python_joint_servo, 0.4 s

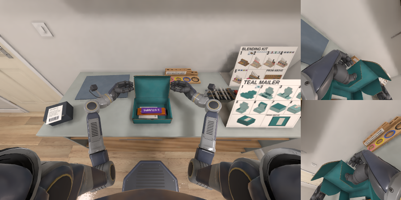R joints 12 12 7 97 72 -63 28, 545 -134 184, 23 97 -5, 97 -23 -10, 31, tips 15 24 124, 21 70 125, 4 70 125, -12 71 121, -27 73 109. L joints -1 10 17 99 68 -61 29, 542 115 182, 24 -97 -5, -96 -25 11, 31, tips 15 -25 124, 21 -70 126, 4 -71 125, -13 -71 122, -28 -73 109. Torso joints 552. Base. Head 0 52. Camera 108 0 606, 62 0 -79, 0 -100 0
right.servo_j([0.202, 0.212, 0.130, 1.693, 1.248, -1.106, 0.482])
right.gripper.move(0.031)
right.move_thumb(0.015, 0.024, 0.124)
right.move_index(0.021, 0.070, 0.125)
right.move_middle(0.004, 0.070, 0.125)
right.move_ring(-0.012, 0.071, 0.121)
right.move_little(-0.027, 0.073, 0.109)
left.servo_j([-0.012, 0.179, 0.301, 1.735, 1.190, -1.059, 0.505])
left.gripper.move(0.031)
left.move_thumb(0.015, -0.025, 0.124)
left.move_index(0.021, -0.070, 0.126)
left.move_middle(0.004, -0.071, 0.125)
left.move_ring(-0.013, -0.071, 0.122)
left.move_little(-0.028, -0.073, 0.109)
torso.move(0.552)
base.move(0.000, 0.000, 0.000)
head.move(0.002, 0.906)

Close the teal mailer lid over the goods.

right.servo_j([0.213, 0.239, 0.132, 1.648, 1.287, -1.159, 0.448])
right.gripper.move(0.034)
right.move_thumb(0.016, 0.021, 0.124)
right.move_index(0.021, 0.071, 0.125)
right.move_middle(0.004, 0.071, 0.126)
left.servo_j([0.003, 0.205, 0.303, 1.692, 1.229, -1.117, 0.469])
left.gripper.move(0.034)
left.move_thumb(0.016, -0.022, 0.124)
